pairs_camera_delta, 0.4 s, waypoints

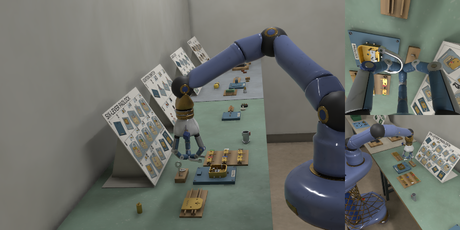R 56 149 1461, 9 95 29, -85 -7 51, 5, tips 0 -13 132, 8 5 131, -8 5 132. Base. Camera 617, -10 -96 -27

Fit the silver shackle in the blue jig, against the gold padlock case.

position x=+28 y=+25 z=+20 rotation rx=-1.5 ry=-16.5 rz=-4.9 grip=-5 thumb thumb_x=+0 thumb_y=+6 thumb_z=-3 index index_x=-2 index_y=-6 index_z=-3 middle middle_x=+4 middle_y=-6 middle_z=-4 | base forward=+0 left=+0 turn_left=+0.0
